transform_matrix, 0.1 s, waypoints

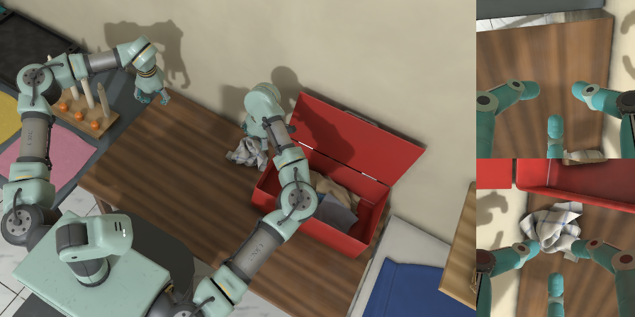R 638 -100 169, 23 -2 -97, -92 33 -23, 39, tips 0 -28 147, 23 14 147, -24 14 146. L 607 274 137, 17 0 -98, 90 41 16, 40, tips 0 28 147, 24 -14 146, -24 -14 147. Base. Camera -84 -304 1232, 49 18 -85, 49 -87 10
right matrix: -0.321 -0.918 0.234 0.638 -0.945 0.326 -0.017 -0.100 -0.061 -0.227 -0.972 0.169; gripper: 0.039; thumb: 0.000 -0.028 0.147; index: 0.023 0.014 0.147; middle: -0.024 0.014 0.146
left matrix: -0.403 0.899 0.174 0.607 0.912 0.410 -0.004 0.274 -0.075 0.157 -0.985 0.137; gripper: 0.040; thumb: 0.000 0.028 0.147; index: 0.024 -0.014 0.146; middle: -0.024 -0.014 0.147
base: 0.000 0.000 0.000

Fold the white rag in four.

right matrix: -0.328 -0.913 0.241 0.644 -0.942 0.336 -0.011 -0.087 -0.071 -0.230 -0.971 0.163; index: 0.024 0.014 0.147; middle: -0.024 0.014 0.147
left matrix: -0.403 0.899 0.174 0.607 0.912 0.410 -0.005 0.273 -0.075 0.157 -0.985 0.137; index: 0.025 -0.014 0.146
